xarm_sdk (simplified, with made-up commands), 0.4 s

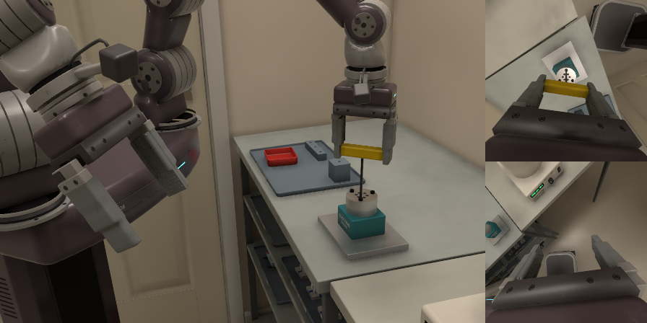R 322 -245 280, 47 11 -87, 8 -99 -8, 94. L 450 199 183, -1 1 -100, -100 6 1, 75. Base. Camera 601 -594 503, -41 83 -38, 91 41 -7
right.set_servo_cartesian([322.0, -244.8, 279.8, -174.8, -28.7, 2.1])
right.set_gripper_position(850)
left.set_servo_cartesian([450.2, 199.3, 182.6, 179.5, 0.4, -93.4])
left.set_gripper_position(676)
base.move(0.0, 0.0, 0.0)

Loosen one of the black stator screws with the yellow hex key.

right.set_servo_cartesian([321.8, -244.8, 279.8, -174.9, -28.7, 2.1])
left.set_servo_cartesian([451.0, 199.3, 182.0, 179.6, 0.6, -42.3])
left.set_gripper_position(588)
base.move(-0.1, 0.0, 0.0)
